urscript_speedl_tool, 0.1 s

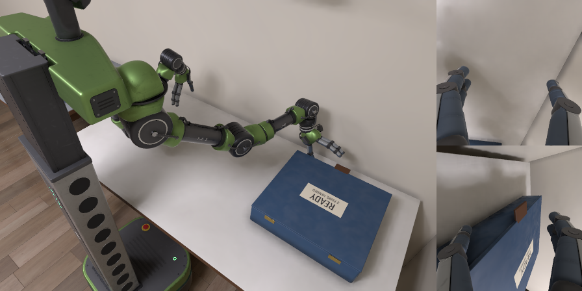R 478 859 870, 60 57 -56, 41 -82 -39, 126, tips 0 -75 145, 12 73 147, -12 73 147. L -155 792 1230, 0 100 1, 50 -1 87, 126, tips 0 75 145, 12 -74 146, -12 -74 146. Base. Camera 965, 1 67 74, 100 -2 0

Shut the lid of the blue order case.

speedl(in_tool([-0.019, 0.042, -0.161, -0.14, 0.19, -0.14]), a=5) # right
rq_move(0) # right
set_thumb([0.000, 0.000, 0.000]) # right
set_index([0.000, 0.000, 0.000]) # right
set_middle([0.000, 0.000, 0.000]) # right
speedl(in_tool([0.000, 0.000, 0.000, 0.00, 0.00, 0.00]), a=5) # left
rq_move(0) # left
set_thumb([0.000, 0.000, 0.000]) # left
set_index([0.000, 0.000, 0.000]) # left
set_middle([0.000, 0.000, 0.000]) # left
set_base([0.000, 0.000, 0.00])
